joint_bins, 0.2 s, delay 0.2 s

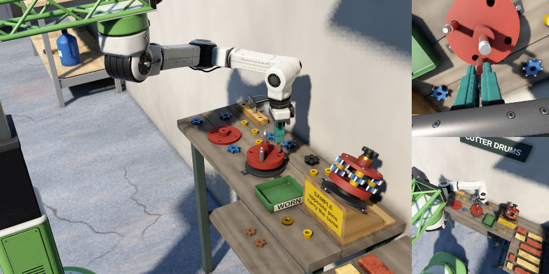R joints -35 73 91 99 -73 -92 -44, 761 -133 119, 0 1 -100, 33 94 1, 11. Torso joints 512. Base. Camera -23 -1310 990, 34 78 -52, 90 -44 -7

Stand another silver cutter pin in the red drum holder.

128 128 128 128 128 128 128 0 128 128 128 128
